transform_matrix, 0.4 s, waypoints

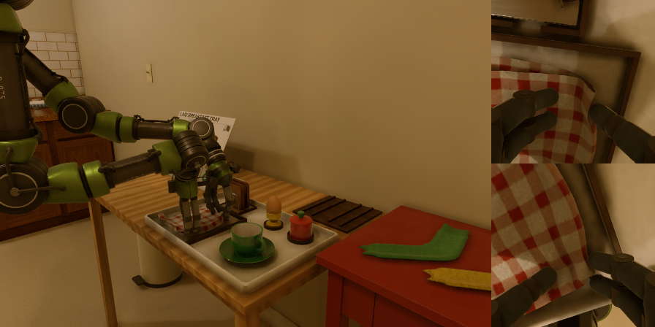R 410 -242 800, 0 1 -100, -32 -95 -1, 28, tips 0 -23 145, 12 22 146, -12 22 146. L 524 -237 805, 1 0 -100, 1 -100 0, 27, tips 0 23 146, 12 -21 146, -12 -21 146. Base. Camera -29 -968 1201, 64 72 -27, 74 -67 -2
right matrix: 0.947 -0.323 0.003 0.410 -0.323 -0.947 0.006 -0.242 0.001 -0.006 -1.000 0.800; gripper: 0.028; thumb: 0.000 -0.023 0.145; index: 0.012 0.022 0.146; middle: -0.012 0.022 0.146
left matrix: 1.000 0.013 0.005 0.524 0.013 -1.000 0.002 -0.237 0.005 -0.002 -1.000 0.805; gripper: 0.027; thumb: 0.000 0.023 0.146; index: 0.012 -0.021 0.146; middle: -0.012 -0.021 0.146
base: 0.000 0.000 0.000

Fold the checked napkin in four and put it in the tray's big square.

right matrix: 0.944 -0.331 -0.001 0.410 -0.331 -0.944 -0.003 -0.237 0.000 0.003 -1.000 0.817; index: 0.012 0.022 0.147; middle: -0.012 0.022 0.147
left matrix: 1.000 0.022 -0.002 0.524 0.022 -1.000 -0.004 -0.230 -0.002 0.004 -1.000 0.807; index: 0.012 -0.021 0.147
